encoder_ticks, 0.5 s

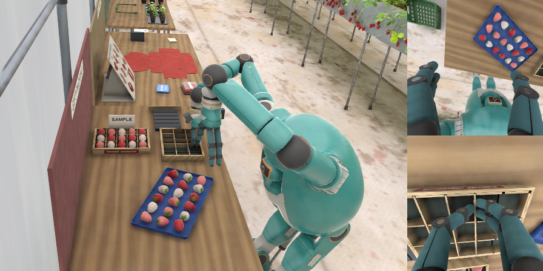R joints 94 124 -78 134 106 -68 -51, 328 -398 36, 3 8 -100, 16 98 8, 0, tips 0 -9 146, 12 9 147, -12 8 147. L joints 148 58 -79 75 -59 115 -33, 484 140 355, 0 0 -100, 0 -100 0, 126, tips 0 75 145, 12 -74 147, -12 -74 147. Torso joints 394. Camera 905 1157 1027, -32 -81 -50, -94 32 8
3113,3463,1161,3568,3250,1274,1473,0,0,-9,146,12,9,147,-12,8,147,3733,2708,1153,2899,1375,3357,1668,126,0,75,145,12,-74,147,-12,-74,147,394

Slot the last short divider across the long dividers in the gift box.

3113,3463,1161,3568,3250,1274,1473,26,0,-22,146,12,20,146,-12,21,147,3733,2708,1153,2899,1375,3358,1668,126,0,75,145,12,-74,147,-12,-74,147,394
